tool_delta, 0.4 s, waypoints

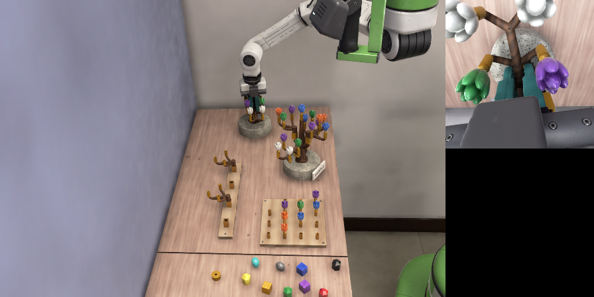R 24 1027 1609, 0 100 0, -100 0 -7, 14. Base. Camera 1149, -6 60 80, 100 10 0

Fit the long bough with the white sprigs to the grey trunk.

R501499500500500500513 B500500500
